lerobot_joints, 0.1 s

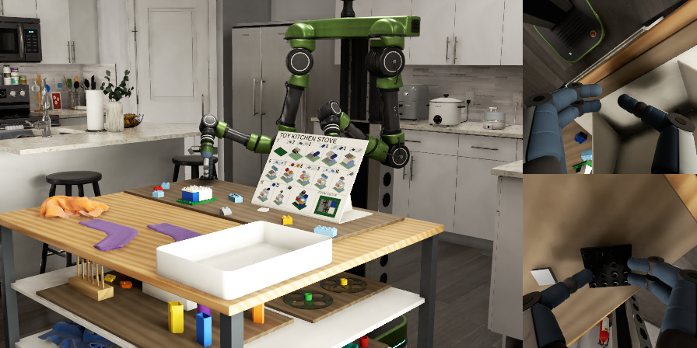R joints 45 5 106 42 -106 105, 418 -460 909, 0 0 -100, -72 -69 0, 44, tips 0 -31 129, 12 30 131, -12 30 131. L joints -26 -14 142 138 110 55, 342 169 994, 0 0 -100, 64 77 0, 20, tips 0 19 129, 12 -18 131, -12 -18 131. Torso joints 669. Base. Camera 2232 1605 1410, -71 -68 -18, -69 72 0
{"right_j1.pos": 45.3, "right_j2.pos": 5.3, "right_j3.pos": 106.4, "right_j4.pos": 42.0, "right_j5.pos": -105.5, "right_j6.pos": 105.1, "right_grip.pos": 35, "right_thumb_x.pos": 0.0, "right_thumb_y.pos": -30.7, "right_thumb_z.pos": 129.3, "right_index_x.pos": 11.5, "right_index_y.pos": 30.1, "right_index_z.pos": 130.8, "right_middle_x.pos": -11.5, "right_middle_y.pos": 30.0, "right_middle_z.pos": 130.8, "left_j1.pos": -26.1, "left_j2.pos": -14.1, "left_j3.pos": 141.8, "left_j4.pos": 138.4, "left_j5.pos": 110.2, "left_j6.pos": 54.9, "left_grip.pos": 16, "left_thumb_x.pos": 0.0, "left_thumb_y.pos": 18.7, "left_thumb_z.pos": 129.2, "left_index_x.pos": 11.5, "left_index_y.pos": -18.5, "left_index_z.pos": 131.0, "left_middle_x.pos": -11.5, "left_middle_y.pos": -17.9, "left_middle_z.pos": 130.8, "t1.pos": 669.1, "forward.pos": 0.0, "left.pos": 0.0, "turn_left.pos": 0.0}

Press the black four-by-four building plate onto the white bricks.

{"right_j1.pos": 42.8, "right_j2.pos": 6.2, "right_j3.pos": 109.6, "right_j4.pos": 42.1, "right_j5.pos": -106.6, "right_j6.pos": 108.6, "right_grip.pos": 23, "right_thumb_x.pos": 0.0, "right_thumb_y.pos": -21.0, "right_thumb_z.pos": 125.2, "right_index_x.pos": 11.5, "right_index_y.pos": 22.8, "right_index_z.pos": 128.0, "right_middle_x.pos": -11.5, "right_middle_y.pos": 22.7, "right_middle_z.pos": 128.0, "left_j1.pos": -26.1, "left_j2.pos": -14.1, "left_j3.pos": 141.8, "left_j4.pos": 138.4, "left_j5.pos": 110.2, "left_j6.pos": 54.9, "left_grip.pos": 16, "left_thumb_x.pos": 0.0, "left_thumb_y.pos": 18.9, "left_thumb_z.pos": 129.3, "left_index_x.pos": 11.5, "left_index_y.pos": -18.9, "left_index_z.pos": 131.1, "left_middle_x.pos": -11.5, "left_middle_y.pos": -17.6, "left_middle_z.pos": 131.0, "t1.pos": 669.1, "forward.pos": 0.0, "left.pos": -0.1, "turn_left.pos": 0.0}
